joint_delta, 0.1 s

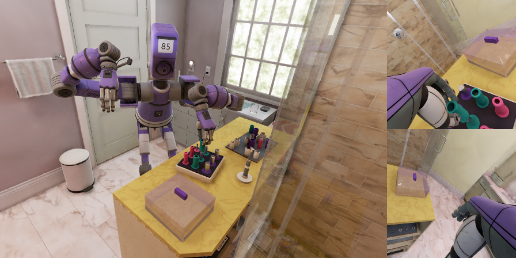R joints 157 67 -65 125 95 -110 63, 419 -251 289, 0 0 -100, 99 -14 0, 96, tips 15 -12 123, 21 106 124, 4 106 125, -13 107 122. L joints 131 41 -72 116 62 -104 81, 552 123 143, 0 0 -100, -97 -24 0, 18, tips 14 -30 124, 24 -63 125, 6 -64 125, -10 -43 56. Torso joints 219. Base. Camera 1283 -199 621, -83 31 -47, 30 95 8

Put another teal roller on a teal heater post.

L487503494508487507506485t501490497i499505498m500504498r500500500
